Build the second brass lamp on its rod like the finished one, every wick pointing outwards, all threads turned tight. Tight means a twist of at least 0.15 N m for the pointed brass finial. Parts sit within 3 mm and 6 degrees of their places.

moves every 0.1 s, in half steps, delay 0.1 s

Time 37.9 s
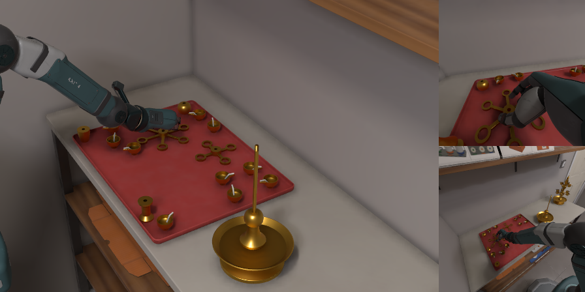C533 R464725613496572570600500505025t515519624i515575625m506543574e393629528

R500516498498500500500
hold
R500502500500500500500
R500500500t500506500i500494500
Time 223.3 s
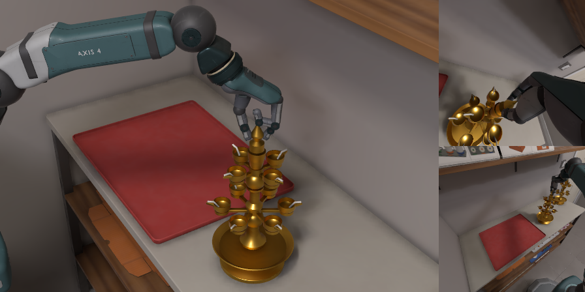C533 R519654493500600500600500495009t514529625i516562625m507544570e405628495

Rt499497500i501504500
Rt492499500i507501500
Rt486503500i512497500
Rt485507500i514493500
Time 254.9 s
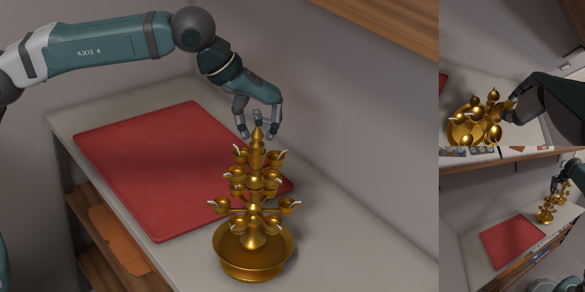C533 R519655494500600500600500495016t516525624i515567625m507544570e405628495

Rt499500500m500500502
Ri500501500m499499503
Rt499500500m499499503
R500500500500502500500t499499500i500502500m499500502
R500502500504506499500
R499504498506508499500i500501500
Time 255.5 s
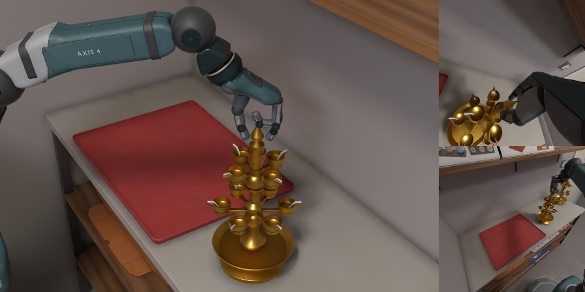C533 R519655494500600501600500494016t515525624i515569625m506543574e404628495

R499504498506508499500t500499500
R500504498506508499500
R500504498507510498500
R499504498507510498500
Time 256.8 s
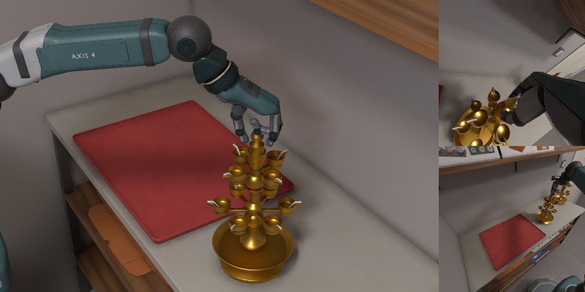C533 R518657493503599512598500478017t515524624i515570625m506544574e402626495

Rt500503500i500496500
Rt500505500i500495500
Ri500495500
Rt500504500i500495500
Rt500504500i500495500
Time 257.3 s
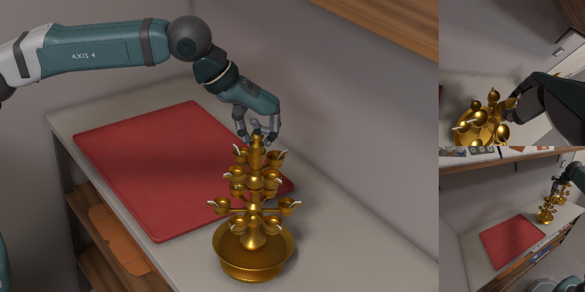C533 R518657493503599512598500478011t515529624i515565626m506544574e402626495

Ri500495500
Rt500504500i500499500
Rt500501500i500497499
Rt500505498i501492497m500500499
Rt500505498i501492498m500500497
Rt500506498
Rt501507498i501493498m500500497
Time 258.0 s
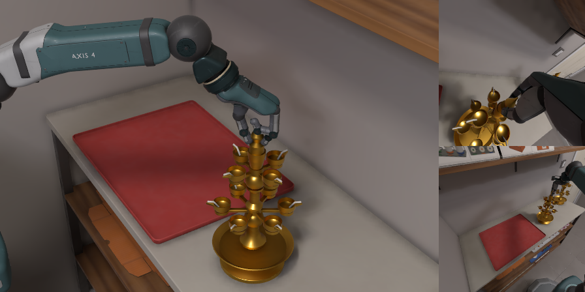C533 R518657493503599512598500478005t515532624i516560625m506544573e402626495

Rt501508498i501492498m500500497
Rt501509498m500500497
Rt501510497i502491497m500500497
Rt501511497i502490496m500500497
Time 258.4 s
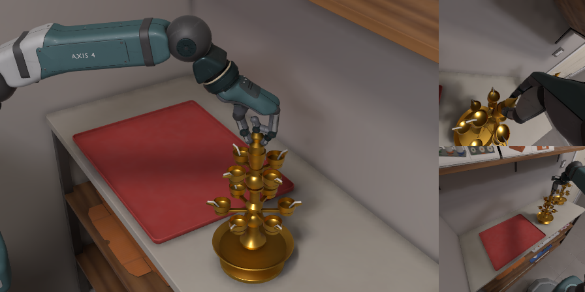C533 R518657493503599512598499478004t515533624i516559625m506544568e402626495

Rt501512497i502488496m500500497
hold
Rm500500497
hold
hold
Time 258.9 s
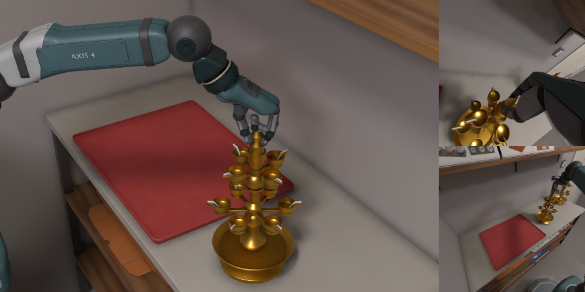C533 R518657493503599512598499478004t515533624i516559625m506544565e402626495

Rt501509497i501491497m500500502
Rt500497500i500503500m500500503
Rt499495500i501505500m500500504
Rt496497500i505503500m500500503
Rt491500500i509500500m500500503
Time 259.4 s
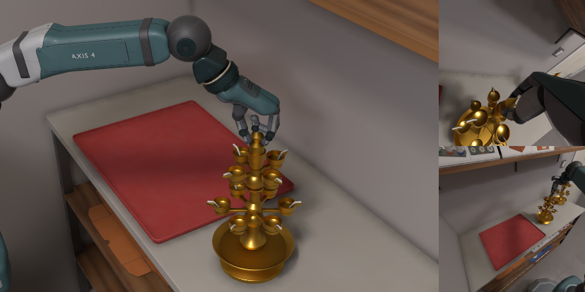C533 R518657493503599512598500478008t515530624i517562625m506544567e402626495

Rt488505500i511496500
Rt491507500i508494500m500500502
Rt498508500i502492499
Rt506511499i496489498
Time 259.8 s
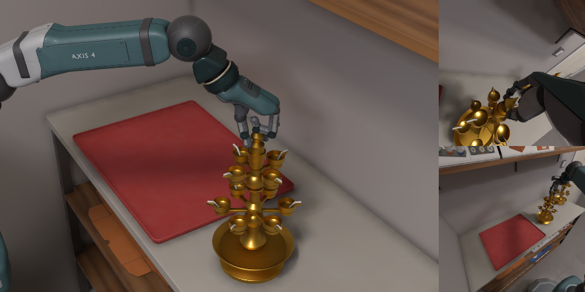C533 R518657493503599512598500478002t503534624i528558625m506544570e402626495

Rt511514498i494486496m500500501
Rt513509499i495490497
Rt512509498i495490496m500500501
Ri494490495
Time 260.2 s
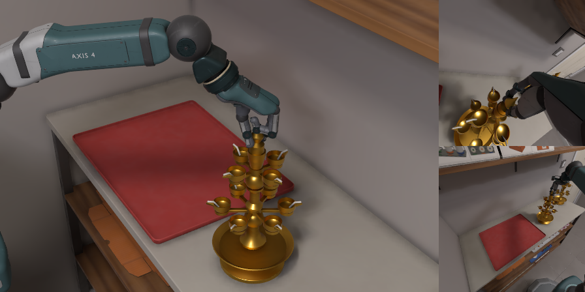C533 R518657493503599512598500478000t506536625i526555626m506544571e402626495

Rt512510497
Rt513511496i495489494
Rt513512496m500500501
Rt513513496i496487495
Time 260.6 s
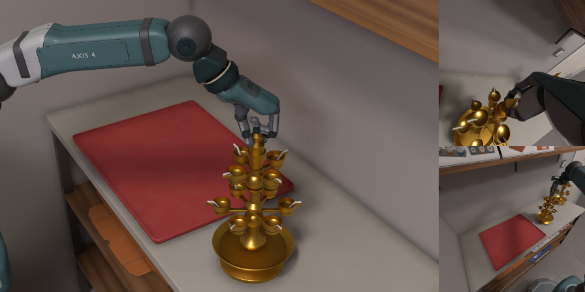C533 R518657494503599512598500478000t506535624i522557625m506544571e402626495

Rt513513496
hold
Rt509498500i496501499
Rt509495500i497504499
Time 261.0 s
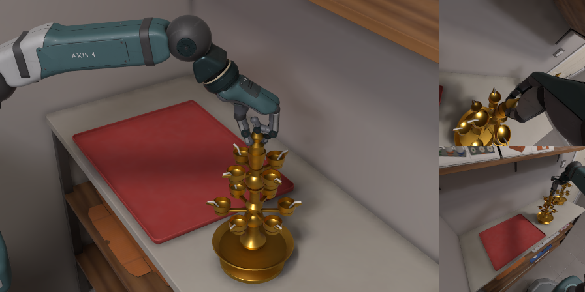C533 R519657494504599512598499478002t508534624i519558626m506544572e401626495

Rt508495500i497505499
Rt500496500i501503500
Rt493499500i507501500
Rt488503500i511497500
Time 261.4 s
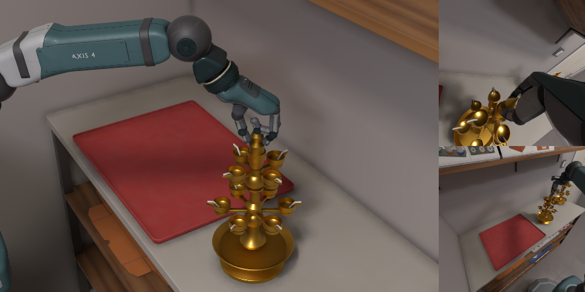C533 R518657493503599512598500478010t515529624i517563625m506544572e402626495

Rt488506500i511494500
Rt494508500i506493500
Rt503511500i499490499
Rt510513498i494487496
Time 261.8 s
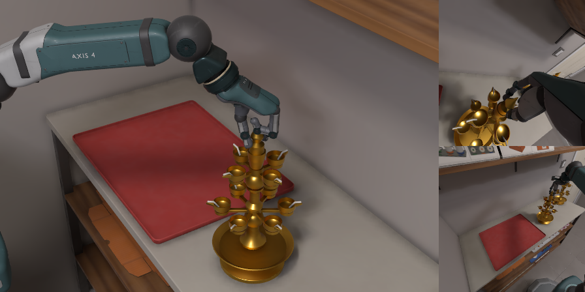C533 R518657493503599512598500478001t503534624i528557625m506544572e402626495

Rt511513497i493487495
Rt512509498i494490496
hold
Rt513509498
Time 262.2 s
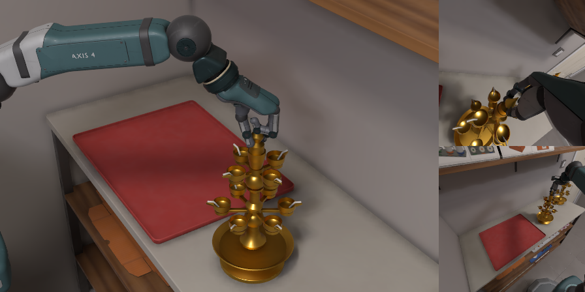C533 R518657493503599512598500478000t505537624i524556626m506544572e402626495

Rt513510497i496489495
Rt513511497i495488495
Rt514512496
hold
Ri498487495
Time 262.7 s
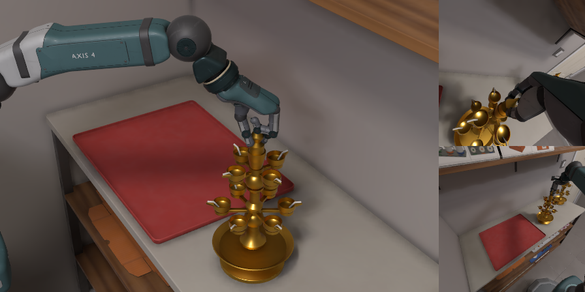C533 R518657494503599512598499478000t505536623i520558626m506544572e402626495

Rt514513496
Rt511508498i499491496
Rt511499500i499500499
Rt510494501i498505500
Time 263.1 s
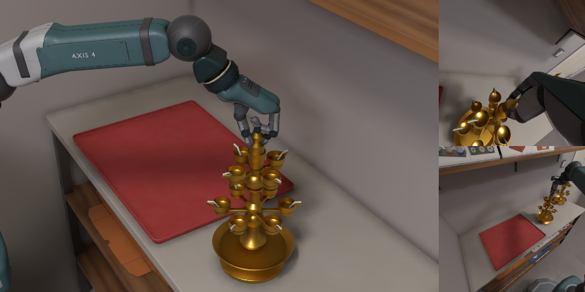C533 R519657494504599512598499478002t507534623i517558626m506544572e401626495

Ri498505500
hold
Rt500498500i500502500
Rt499499500
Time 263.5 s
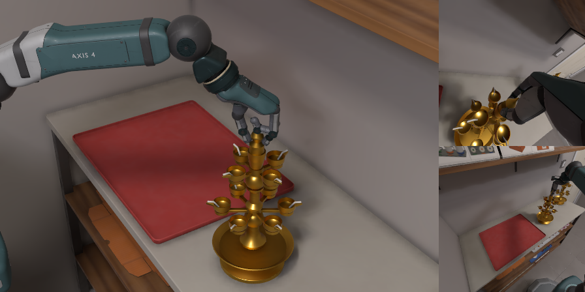C533 R518657493503599512598500478010t516529624i515563625m506544572e402626495

Rt500501500
Rt499501500m500500501
Ri499501500m500500502
Rt499500500
Rt500492500i500509500
Rt500492500i500508500
hold
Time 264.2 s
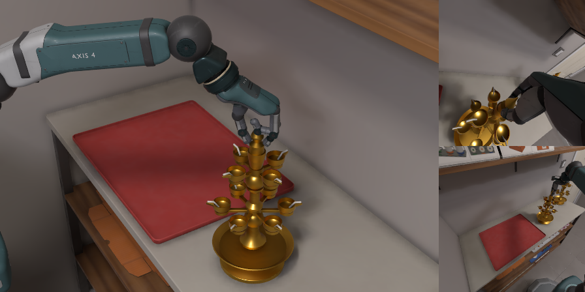C533 R518657493503599512598500478015t515526624i515568626m506544574e402626495

hold
hold
hold
R500488500
R498466500
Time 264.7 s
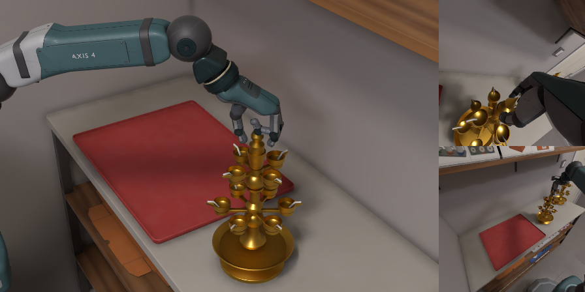C533 R518657493503599512598500478022t515521624i515572626m506544574e402626495

R496442499
R492424498
R478428497
R457448498500502500500
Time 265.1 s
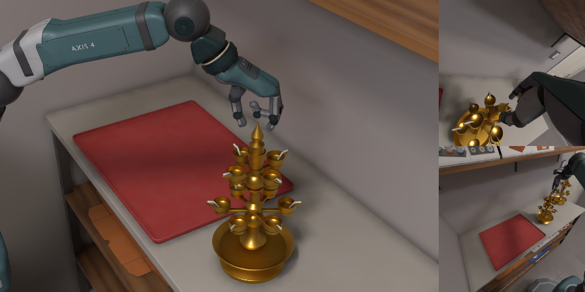C533 R517646493503599512598500478022t515521624i515572626m506544574e405628495

R435458498
R419460501
R424466500
R438474499
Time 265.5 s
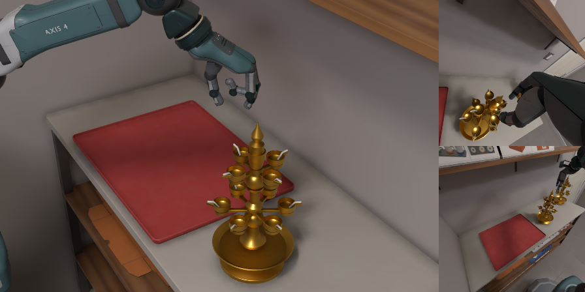C533 R505636493504599512597499477022t515521624i515572626m506544574e394623495

R461486499
R484494500
hold
hold
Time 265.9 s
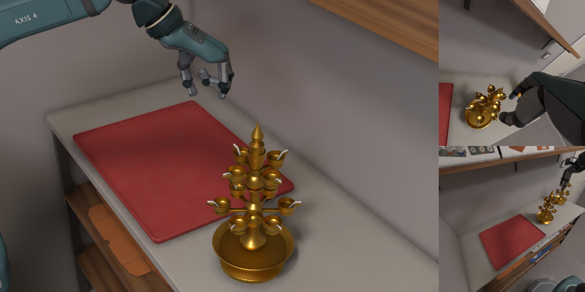C533 R496632492504599512597499477022t515521624i515572626m506544574e386620495

hold
hold
hold
hold
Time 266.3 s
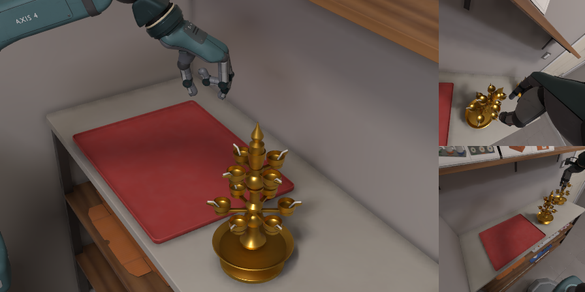C533 R496632492503599512597500477022t515521624i515572626m506544574e386620495

hold
hold
hold
hold
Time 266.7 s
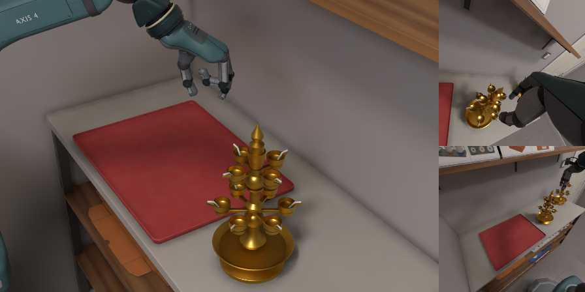C533 R496632492503599512597500477022t515521624i515572626m506544574e386620495

done
